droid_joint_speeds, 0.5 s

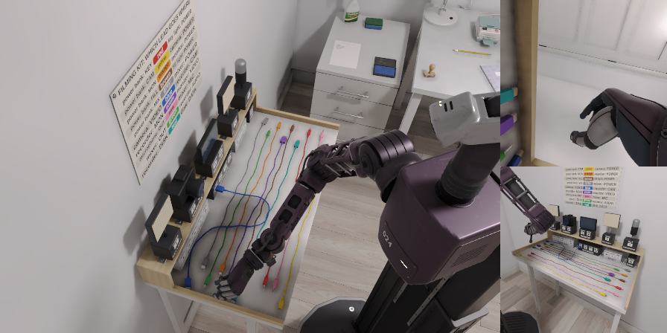R joints -4 42 -35 97 -58 -14 30, 464 -201 891, 81 -31 -50, 42 90 12, 14, tips 13 21 105, 13 58 106, 5 36 62, -8 33 56, -18 33 50. Torso joints 823. Base. Camera 555 289 2048, -22 -58 -78, -93 36 0

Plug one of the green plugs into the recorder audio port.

[0.32, 0.25, -0.40, 0.19, 1.20, -0.73, -0.16, 0.90, 0.000, 0.000, 0.001, 0.001, -0.001, -0.001, 0.000, 0.000, 0.002, 0.000, 0.001, 0.001, 0.000, 0.000, 0.000, 0.000, 0.000, 0.000, 0.000]
